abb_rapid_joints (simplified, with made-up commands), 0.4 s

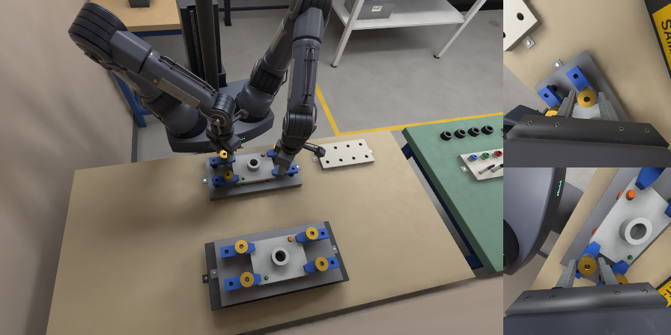R joints -19 21 23 120 -28 58 -61, 309 -49 103, 0 0 -100, 86 51 0, 41. L joints -32 24 -18 106 -14 57 66, 417 133 103, 0 0 -100, 68 -73 0, 41. Torso joints 513. Base. Camera 769 -155 833, -45 21 -87, 34 94 6
T_ROB_R: MoveAbsJ [-18.7,20.6,22.6,120.4,-27.6,57.6,-61.0], v10, fine, tool0;
T_ROB_R: g_MoveTo 41.5;
T_ROB_L: MoveAbsJ [-32.3,24.4,-18.5,106.4,-14.3,56.6,66.4], v10, fine, tool0;
T_ROB_L: g_MoveTo 41.3;
Set_torso [513.1];
Set_base [0.0,0.0,0.0];

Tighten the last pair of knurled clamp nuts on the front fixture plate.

T_ROB_R: MoveAbsJ [-10.8,22.0,32.3,120.5,-31.2,59.2,-107.9], v100, fine, tool0;
T_ROB_L: MoveAbsJ [-41.0,25.9,-29.6,106.6,-8.7,55.6,112.0], v150, fine, tool0;
Set_base [0.1,-0.1,0.0];
